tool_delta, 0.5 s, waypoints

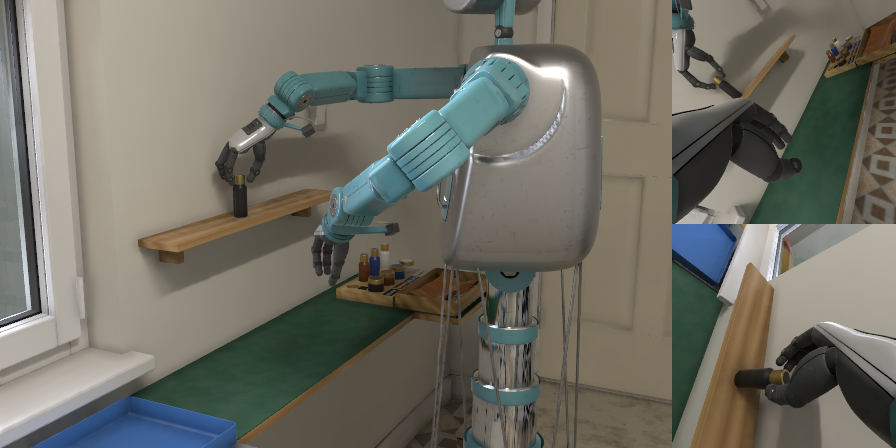R -210 280 1776, -20 93 32, -85 0 -52, 31, tips 15 24 124, 21 69 125, 4 70 125. L -17 435 1547, -10 97 24, 36 26 -90, 26, tips 15 -27 124, 21 -67 125, 4 -68 125. Base. Camera 678, 0 21 98, 100 1 0

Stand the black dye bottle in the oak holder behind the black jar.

R500500500500500500487t500504500i500491500m500492500 L500500500500500500501t500500500i500500500m500500500 B500500500
